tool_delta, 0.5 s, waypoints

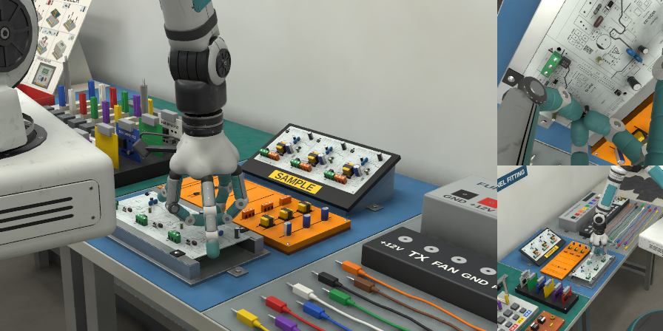R -58 452 1018, 4 100 3, 91 -4 41, 6, tips 0 -10 132, 109 -35 132, 7 9 132, -7 9 133, -110 -35 130. Base. Camera 488, 0 33 94, 100 -1 0

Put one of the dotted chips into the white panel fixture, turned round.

R471503512499499501497t500501499i502499498m499499500r502499498l498500499 B500500500
